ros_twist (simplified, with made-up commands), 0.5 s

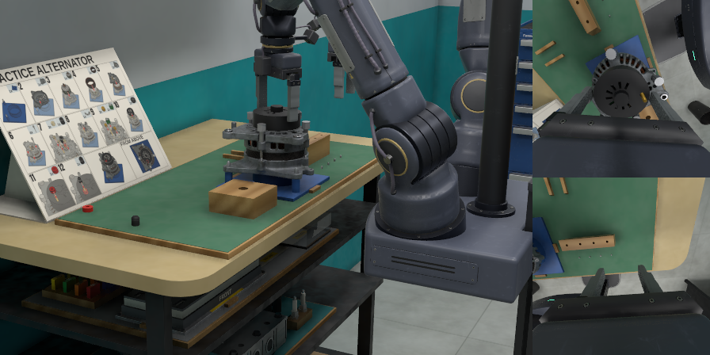R 393 -288 164, 1 0 -100, 1 -100 0, 60. L 422 2 168, 0 0 -100, -86 51 0, 106. Base. Camera -387 1596 547, 44 -85 -28, -89 -46 1

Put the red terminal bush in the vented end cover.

right_twist: {linear: {x: 0.000, y: 0.000, z: 0.000}, angular: {x: 0.00, y: 0.00, z: 0.00}}
right_gripper: {position: 0.060}
left_twist: {linear: {x: 0.005, y: 0.007, z: 0.054}, angular: {x: 0.00, y: 0.00, z: 0.04}}
left_gripper: {position: 0.066}
cmd_vel: {linear: {x: 0.000, y: 0.000}, angular: {z: 0.000}}
